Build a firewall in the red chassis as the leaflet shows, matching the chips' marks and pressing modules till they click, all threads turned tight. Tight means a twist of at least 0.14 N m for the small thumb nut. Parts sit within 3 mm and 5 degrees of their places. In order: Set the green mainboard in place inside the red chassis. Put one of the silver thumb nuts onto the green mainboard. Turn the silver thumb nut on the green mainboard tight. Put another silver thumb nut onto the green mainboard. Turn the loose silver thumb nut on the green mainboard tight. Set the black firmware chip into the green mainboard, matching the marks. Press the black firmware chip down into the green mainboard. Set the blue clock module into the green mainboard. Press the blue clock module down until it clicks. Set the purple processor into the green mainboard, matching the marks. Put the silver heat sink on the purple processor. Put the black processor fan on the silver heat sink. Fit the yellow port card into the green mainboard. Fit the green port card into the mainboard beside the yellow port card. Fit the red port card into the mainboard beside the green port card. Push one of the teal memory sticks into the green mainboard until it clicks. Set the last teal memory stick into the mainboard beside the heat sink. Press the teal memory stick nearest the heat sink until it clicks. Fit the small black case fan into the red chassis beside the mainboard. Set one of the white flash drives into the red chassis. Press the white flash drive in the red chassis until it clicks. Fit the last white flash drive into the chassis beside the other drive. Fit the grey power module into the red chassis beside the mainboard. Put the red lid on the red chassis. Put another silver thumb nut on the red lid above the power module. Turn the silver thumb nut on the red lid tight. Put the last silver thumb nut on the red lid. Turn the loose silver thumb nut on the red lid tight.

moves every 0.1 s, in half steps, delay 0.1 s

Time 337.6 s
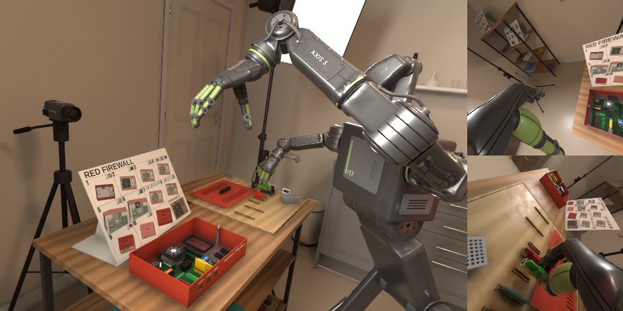C515 R552619593475596510448496415005t515536624i524556625m506556625r491540558l479541552e641550590 L498522404500600500597500523096t515512623i521394624m504394625r487393622l472396602e573513369

Rt500509497l500501499
Rt501513496i499493498m500493497r499501499
R501492499t501516494i498492497m500492496
R500472494t501517494r499501499
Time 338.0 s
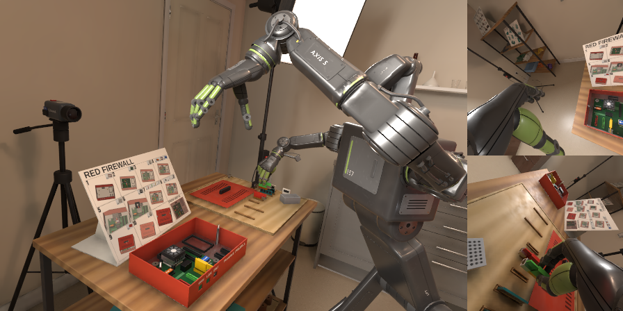C515 R552618593476596510448496415005t515535624i524556625m506556625r490541557l478542551e641550590 L497522405500600500597500523096t515512623i521394624m504394625r487393622l472396602e573513369

R497450486t501516494r500502499
R488438462t501516495
R479436437500498500500
R468448411500496500500
